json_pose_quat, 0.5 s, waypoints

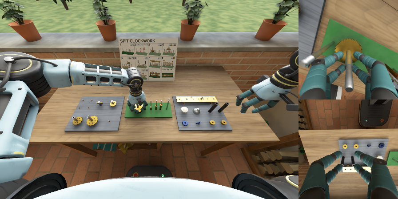R 359 -408 207, 0 0 -100, 0 100 0, 29, tips 19 -22 131, 19 22 131, -19 22 131, -19 -22 131. L 450 63 61, 0 0 -100, 42 -91 0, 22, tips 19 19 130, 19 -19 131, -19 -14 130, -19 13 130. Base. Head 0 52. Camera 128 -2 552, 61 0 -79, 0 -100 0
{"right": {"position": [0.359, -0.408, 0.207], "rotation": [0.001, 0.000, -1.000, 0.000], "gripper": 0.029, "thumb": [0.019, -0.022, 0.131], "index": [0.019, 0.022, 0.131], "middle": [-0.019, 0.022, 0.131], "ring": [-0.019, -0.022, 0.131]}, "left": {"position": [0.450, 0.063, 0.061], "rotation": [0.000, -0.976, -0.217, 0.000], "gripper": 0.022, "thumb": [0.019, 0.019, 0.130], "index": [0.019, -0.019, 0.131], "middle": [-0.019, -0.014, 0.130], "ring": [-0.019, 0.013, 0.130]}, "base": [0.000, 0.000, 0.000], "head": [0.001, 0.907]}

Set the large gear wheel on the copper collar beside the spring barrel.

{"right": {"thumb": [0.019, -0.023, 0.131], "index": [0.019, 0.023, 0.131], "middle": [-0.019, 0.023, 0.131], "ring": [-0.019, -0.023, 0.131]}, "left": {"position": [0.450, 0.063, 0.066], "gripper": 0.025, "thumb": [0.019, 0.021, 0.131], "index": [0.019, -0.021, 0.131], "middle": [-0.019, -0.020, 0.131], "ring": [-0.019, 0.020, 0.131]}}
